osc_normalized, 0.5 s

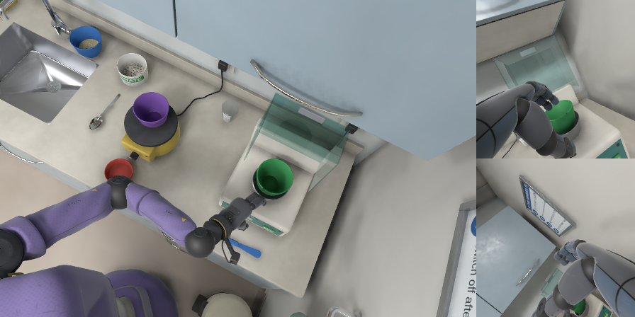R 426 -120 640, 10 99 5, 99 -10 2, 83, tips 17 -11 104, 26 92 107, 7 92 107. L 618 203 290, 51 -1 -86, -70 -59 -41, 66, tips 17 0 105, 26 -81 107, 7 -81 107. Camera 416 71 1190, 22 31 -92, 94 -32 12

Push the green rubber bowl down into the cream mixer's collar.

done
